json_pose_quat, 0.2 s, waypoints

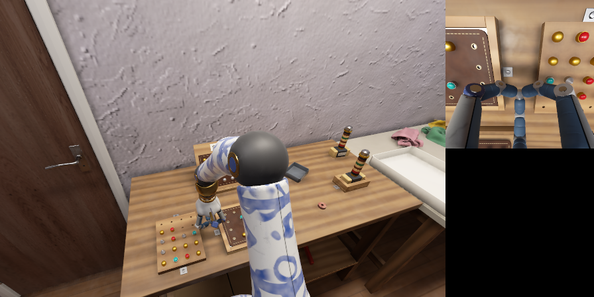R 481 26 55, 0 0 -100, 51 86 0, 11, tips 0 -13 131, 11 6 132, -12 7 132. Base. Camera 24 123 730, 78 -26 -57, -32 -95 0
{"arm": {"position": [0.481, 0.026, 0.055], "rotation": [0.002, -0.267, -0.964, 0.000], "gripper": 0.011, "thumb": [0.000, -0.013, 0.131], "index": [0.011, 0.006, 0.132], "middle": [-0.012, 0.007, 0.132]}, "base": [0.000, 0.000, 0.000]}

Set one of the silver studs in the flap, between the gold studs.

{"arm": {"position": [0.463, -0.021, 0.055], "rotation": [0.004, -0.267, -0.964, 0.002], "gripper": 0.000, "thumb": [0.000, -0.005, 0.126], "index": [-0.001, 0.000, 0.123], "middle": [0.000, 0.000, 0.123]}}
